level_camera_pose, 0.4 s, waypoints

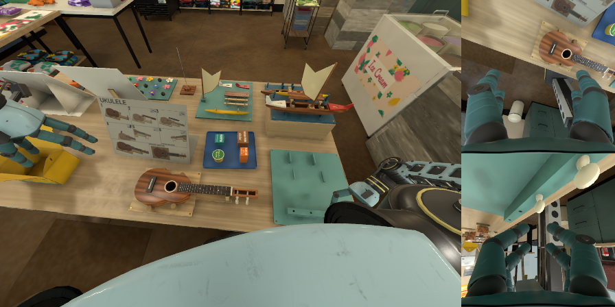R 395 592 120, -62 66 -43, 57 0 -82, 25, tips 18 -21 131, 19 21 131, -19 21 131, -19 -21 131. L -415 313 204, 0 100 0, 97 0 26, 112, tips 19 66 131, 19 -66 131, -19 -66 131, -19 66 131. Base. Head -15 58. Camera 1495, 0 85 53, 100 0 0
R599648280438566457557500418025t500500500i500500500m500500500r500500500 L396578301500600500597500526112t500500500i500500500m500500500r500500500 B500500500 E500500

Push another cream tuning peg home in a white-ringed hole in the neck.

R598655279438566457557500418025 E501500
